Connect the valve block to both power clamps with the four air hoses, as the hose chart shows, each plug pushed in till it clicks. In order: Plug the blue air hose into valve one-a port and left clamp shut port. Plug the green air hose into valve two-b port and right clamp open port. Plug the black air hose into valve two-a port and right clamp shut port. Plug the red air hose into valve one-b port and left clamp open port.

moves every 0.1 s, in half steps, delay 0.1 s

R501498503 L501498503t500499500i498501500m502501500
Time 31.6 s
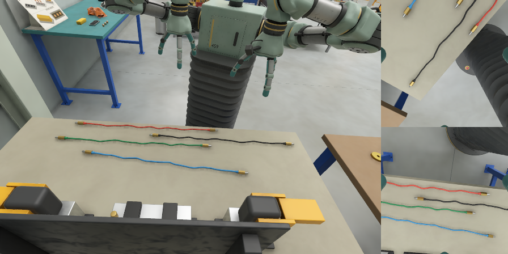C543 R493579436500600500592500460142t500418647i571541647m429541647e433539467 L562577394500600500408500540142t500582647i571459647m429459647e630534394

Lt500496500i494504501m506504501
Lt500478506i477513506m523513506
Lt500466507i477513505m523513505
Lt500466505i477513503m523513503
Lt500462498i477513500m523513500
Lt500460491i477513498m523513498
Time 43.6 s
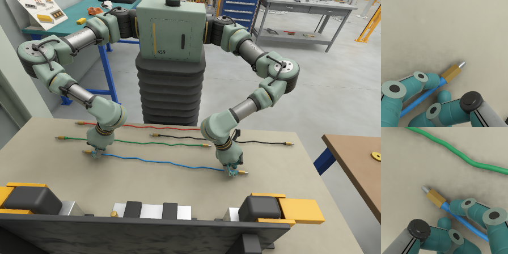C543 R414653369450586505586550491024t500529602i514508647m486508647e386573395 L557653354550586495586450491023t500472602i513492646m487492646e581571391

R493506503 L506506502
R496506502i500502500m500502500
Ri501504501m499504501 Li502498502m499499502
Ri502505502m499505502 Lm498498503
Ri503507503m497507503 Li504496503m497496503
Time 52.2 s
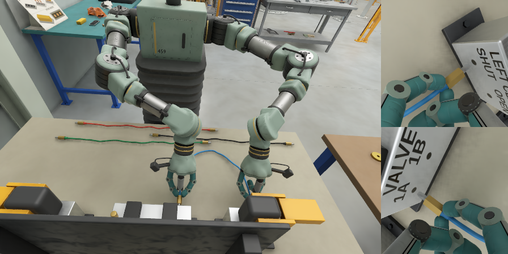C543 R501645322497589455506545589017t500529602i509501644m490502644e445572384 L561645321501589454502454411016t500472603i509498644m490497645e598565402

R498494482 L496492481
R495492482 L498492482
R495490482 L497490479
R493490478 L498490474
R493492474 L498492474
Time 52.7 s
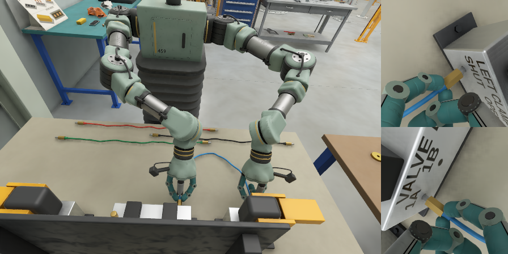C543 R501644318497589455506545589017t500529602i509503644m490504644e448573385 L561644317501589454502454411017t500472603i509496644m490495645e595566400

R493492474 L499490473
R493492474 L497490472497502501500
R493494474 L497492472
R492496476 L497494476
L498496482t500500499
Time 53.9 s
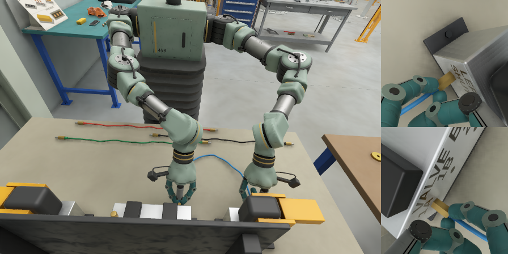C543 R501643314497590456506544589021t500529602i509509645m491510645e452574386 L561643313500589455502455411023t500472602i509488646m491488646e591566398

R493498496 L498500496
R495502504 L497502505
R497504512497500501500 L497504512
R497504515 L497504515
R497502515 L497504515
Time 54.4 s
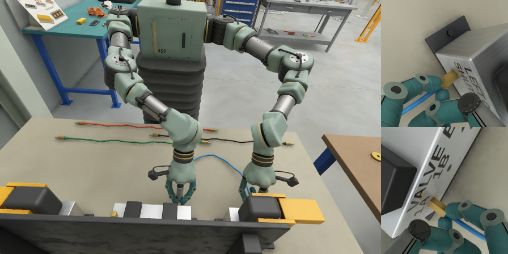C543 R501644315497589455505545589017t500529602i509504644m490505644e450574385 L561643314501589454502454411018t500472602i510494645m491493645e593566398

hold
hold
Li486502493
Lm513502493
hold
Li504497499m495497499
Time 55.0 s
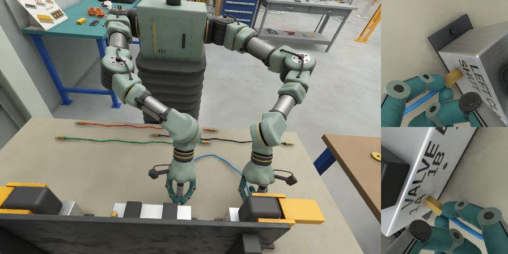C543 R501644316497589455505545589015t500529602i508501643m490502644e448573385 L561644315500588453501453412015t500472602i509498644m491497644e595566400

Li509494499m491495499
Lt500500499i509494499
Li510494499m491495500
Li502498502m499498502
Li497500503m502500503
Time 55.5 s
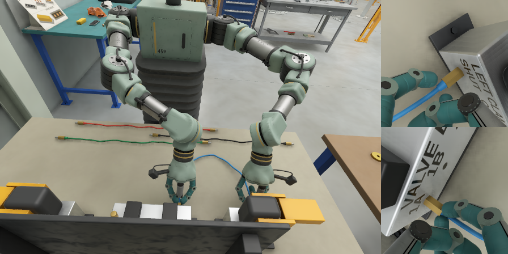C543 R501644316497589455505545589015t500528602i508500643m490502644e448573385 L561644316500588453501453412030t500472601i519492642m482492643e595566400

Lt500500501i493502503m504501503
Li495501502m504501501
hold
Lm502500500
hold
hold
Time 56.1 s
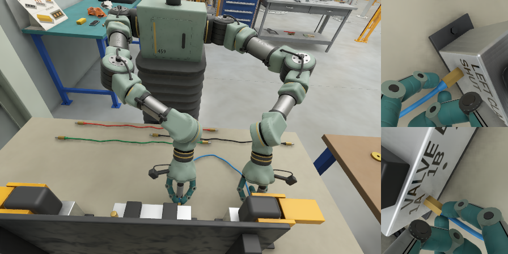C543 R501644316497589455505545589015t500529602i508500643m490502644e448573385 L561644316500588453501453412024t500472602i514492646m487492646e595566400

Ri511506501m491505499
Ri509505499
Ri509505499m491505499
Rt500500499i506505501m494504501
Ri500503503m501502503
Ri497502503m504501503
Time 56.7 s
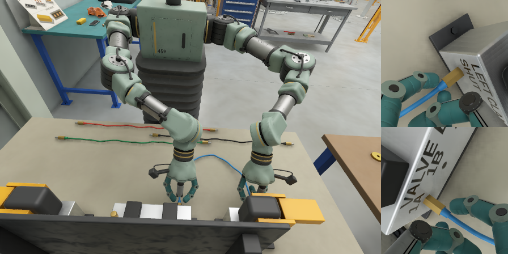C543 R501644317497589455505545589029t500529602i518507643m481507643e448573385 L561644316500588453501453412024t500472602i514492646m487492646e595566400

Ri496500503m505500503
Rt500500501
R497496505
hold
Ri499500500m501500500
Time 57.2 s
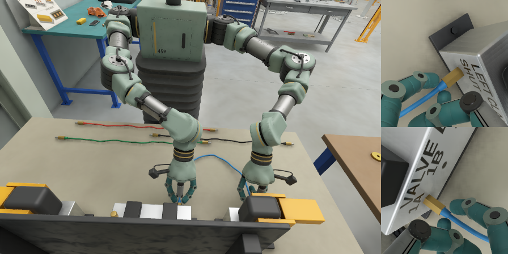C543 R501644317497589455505545589025t500529602i514507647m486508646e448573385 L561644316500588453501453412024t500472602i514492646m487492646e595566400

hold
hold
R491486510500502500500 L497486512500498500500
R481474521500506500500 L492474523500494500500
R463460538500514500500 L485458540500484500500
R444454551498524499500 L474450553498474499500
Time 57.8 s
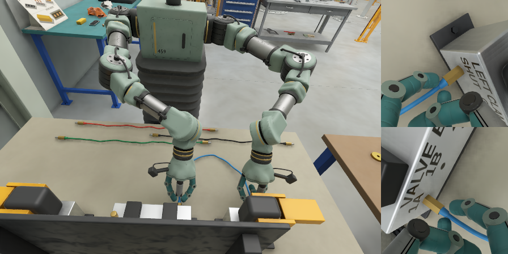C543 R500643318496589455506546589024t500529602i513507647m486508646e446571384 L561643317501588453503453412024t500472602i514492646m487492646e596565401

R423454561498534499500 L466454564498464499500e497464498
R408460568500540500500 L461460568498460499500
R397470570500542500500 L458470573500458500500
R391478569499540502500 L456478572500458500500
R386486568499538502500 L455486574501460498500
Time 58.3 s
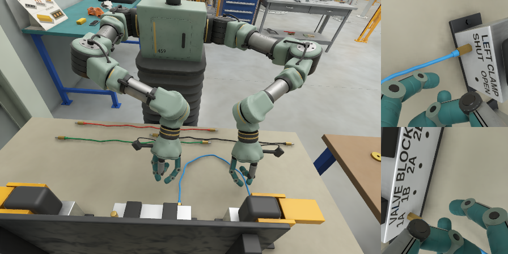C543 R484634330486589456527546584024t500529602i513507647m486508646e430561382 L554634330513588454524452416024t500472602i514492646m487492646e597558401

R384488569501538503500 L454488572501462498500
R384492569502536501500 L454490572501464498500
R384494569502534501500 L454492572500466500500
R382498568502534501500 L454496572500466500500
R382500568499534502500 L455498571500468500500
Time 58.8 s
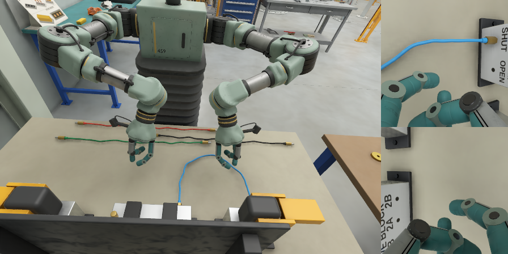C543 R459632345474588460549547573024t500529602i513507647m486508646e410556385 L545632346526588459547452426023t500472602i514492646m487492646e590555397

R381502565499532502500 L453502570501468498500e445496468
R383504563499532502500 L454504568501468498500
R383504563502532501500 L454506568501466498500
R383506563502532501500 L454506568500466500500
R384508564502534501500 L454508568500466500500
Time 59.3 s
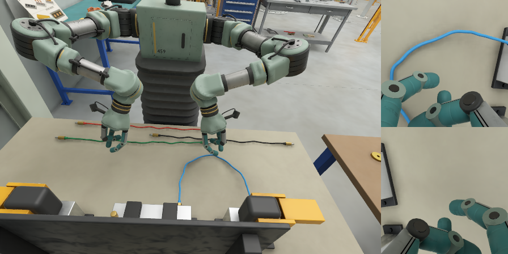C543 R434633360465588467565548559024t500529602i513507647m486508646e390555392 L536633361535588467564452440024t500472602i514492646m487492646e579554391

R384512564499534502500 L454510568498464499500
R385514563499536502500 L455514566498464499500
R385516563501536503500 L457518567501462498500
R388518559501540503500 L457520563501460498500
R392522557501542503500e433512563 L459522561501456498500e439528483
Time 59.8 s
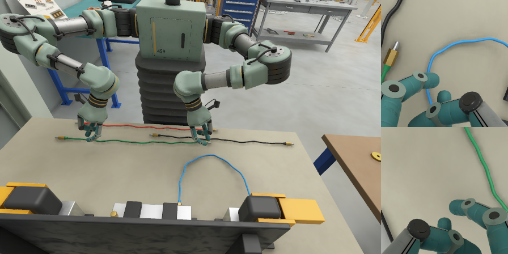C543 R408636374457588477578548540024t500529602i513507647m486508646e371557405 L526636376543587477577451460024t500472602i514492646m487492646e566559385

R403524551499544502500 L464524553500456500500
R417524545499544502500 L470524548500454500500
R435524536501542503500 L479526539500456500500
R453522526501540503500 L484526528500458500500
R473518515501532503500 L490522518500468500500
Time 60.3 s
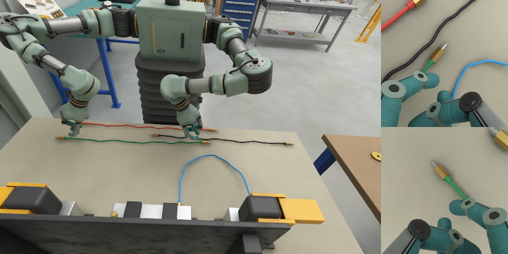C543 R387642385452587492586549513024t500529602i513507647m486508646e358560418 L518641388549587493586450487023t500472602i514492646m487492646e555568383

R484512509499522502500 L496514509500476500500
R494506506499512502500
hold
R502498504500502500500
L501498503500500500500
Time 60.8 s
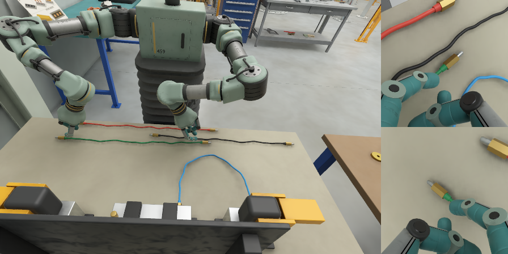C543 R382645387450587501587550499024t500529602i513507647m486508646e357563419 L517644390550587501587450502024t500472602i514492646m487492646e554573383

hold
R502496501
hold
R504496501 L503500502
R504496501 L506500502
hold
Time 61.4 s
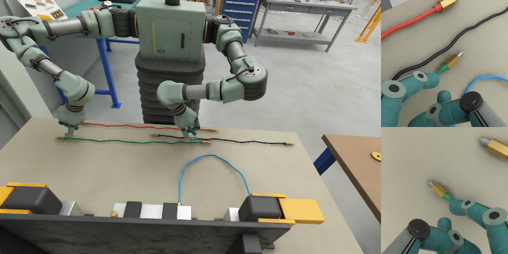C543 R383645387450587501587550499024t500529602i513507647m486508646e357563419 L517645390550587501586450502024t500472602i514492646m487492646e554573383

hold
hold
hold
hold
R496510502 L511510502
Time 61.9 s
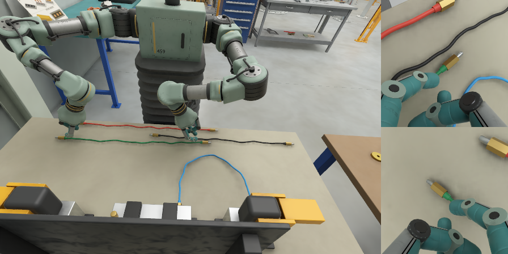C543 R383645387450587501587550499024t500529602i513507647m486508646e358563419 L517645390550587501586450502024t500472602i514492646m487492646e555573383

R491524503 L519526503500498500500
R481540504 L531542504
R476546503 L535546505
R476538503 L533538505499498502500
R481526504 L525526505
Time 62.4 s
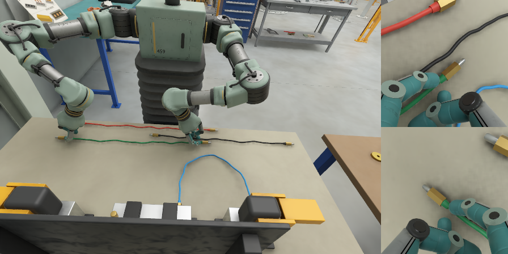C543 R379652387450587501587550499024t500529602i513507647m486508646e357567420 L522652390550586502586450503023t500472602i514492646m487492646e558577384

R488514504 L515514503
R494508501 L509508501
Ri501501501
Ri502503501m499502502 L504504501i500498501m499499501
Ri502505502m498504503 Li501497502m498498502
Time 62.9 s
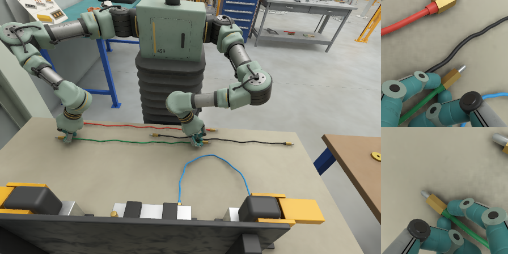C543 R377655387450587501587550499021t500529602i513506646m488506645e356569422 L524655390550587502587450504022t500472602i513494646m488493646e561579385

Ri503507503m496505504 Li501496503m497497503
Ri503509504m494507505 Li502494504m496496504
Rt500500499i504511504m492508505 Li490502499m508503499
Li480509487m519510487
Li481509487
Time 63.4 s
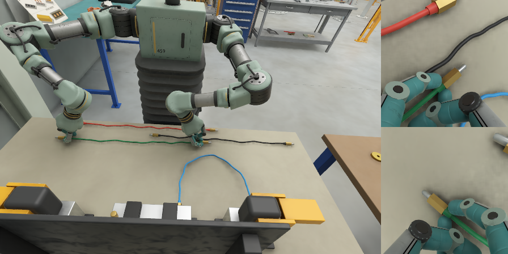C543 R377654387450587500587550499022t500529602i513507647m489507647e356569422 L524654390549587502587450503019t500472602i510495647m489495647e561579385

Li484505489m517506488
R499506504500498500500 Lt500500499i485500492m516501492
Rt500500501i501502500m496502500
Rm495502499 Lm515500493
Ri502503500m493503499
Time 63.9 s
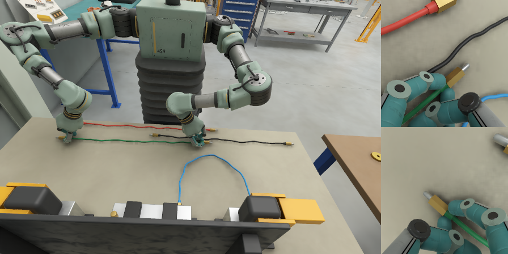C543 R377655387450587500587550499022t500529602i512506646m488506646e356569422 L525655390550587502587450503016t500472601i510498645m490499644e561580385

Ri504505501m493505500
Ri505507503m494506503
Rt500500499i506509504m496507505
hold
R501502503i501502502m502500503
